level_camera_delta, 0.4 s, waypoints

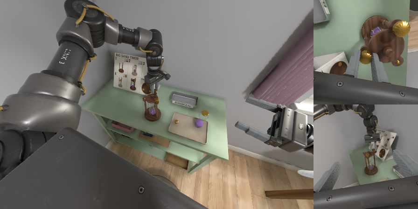R 285 267 201, -76 7 65, 64 -8 76, 110. L -14 444 511, 0 100 0, -72 0 -69, 24. Camera 1451, 0 75 66, 100 0 0

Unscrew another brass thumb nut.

R500500500500500500500 L501500500500392500476
